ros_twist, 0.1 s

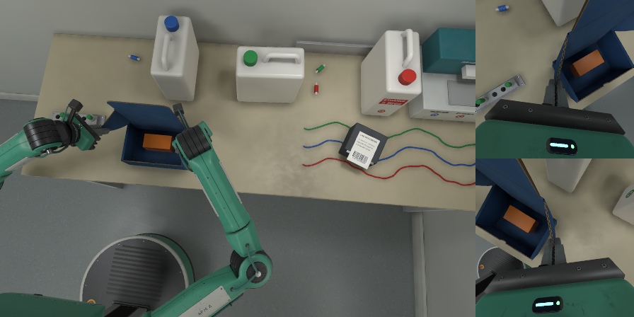R 688 -320 989, 32 25 -91, 68 -73 4, 3. L 674 -34 986, 39 -27 -88, -61 -79 -2, 3. Base. Camera 454 -518 1883, 20 4 -98, 13 -99 -2

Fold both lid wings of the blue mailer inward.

right_twist: {linear: {x: -0.038, y: 0.038, z: -0.009}, angular: {x: 0.05, y: -0.11, z: -0.69}}
right_gripper: {position: 0.005}
left_twist: {linear: {x: -0.037, y: -0.042, z: -0.014}, angular: {x: -0.01, y: -0.13, z: 0.67}}
left_gripper: {position: 0.005}
cmd_vel: {linear: {x: 0.000, y: 0.000}, angular: {z: 0.00}}
